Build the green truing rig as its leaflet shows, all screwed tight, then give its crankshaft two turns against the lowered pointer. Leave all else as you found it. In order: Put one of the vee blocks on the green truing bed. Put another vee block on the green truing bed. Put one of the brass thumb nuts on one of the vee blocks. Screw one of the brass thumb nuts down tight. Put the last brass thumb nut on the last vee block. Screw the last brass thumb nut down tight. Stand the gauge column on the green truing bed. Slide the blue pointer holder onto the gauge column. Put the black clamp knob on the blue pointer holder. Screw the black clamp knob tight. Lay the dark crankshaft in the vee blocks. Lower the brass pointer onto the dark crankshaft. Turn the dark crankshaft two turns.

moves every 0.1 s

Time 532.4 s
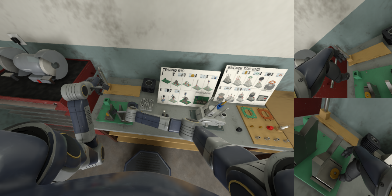C555 R465674338485599502496498600069t506505624i524590626m507590625r490541566l479539560e550617288 L427619350495597523516523404046t515484625i523423626m507422625r490460566l478461560e436632261

R483500494t511490500
R483499500t515496500
R486498508t512502501
R492499514t506504500
R500499516t500505500
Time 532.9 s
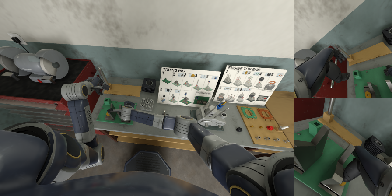C555 R459674342485599502496498600075t521499624i524590626m507590625r490541566l479539560e544614290 L428619350495597523516523404046t515484625i523423626m507422625r490460566l478461560e437632261

R507499515t496504500
R515498510t493503501e510498503
R520499503t492502501e517502499
R519500492t491500500e518507494
R513501483t493497499
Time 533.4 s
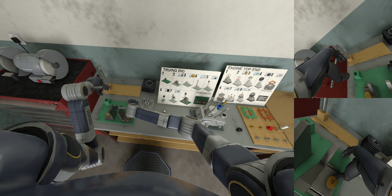C555 R467674344485599502497498600067t514508625i524590626m507590625r490541566l479539560e549615290 L428619350495597523516523404046t515484625i523423626m507422625r490460566l478461560e437632261

R504500481t496495499
R496500481t499494499
R490499481t502495500
R488500481t505495500
R492499489t506498501
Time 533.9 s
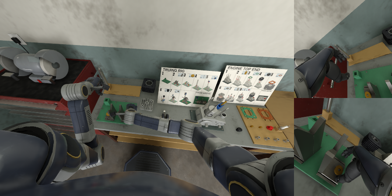C555 R464674335485599502496498600074t512501624i524590626m507590625r490541566l479539560e550618287 L427619350495597523516523404046t515484625i523423626m507422625r490460566l478461560e437632261

Rt504501500
R501499499t502502500
hold
Rt500501500
hold
R500499498500498499500t500510500i500492500m500492500
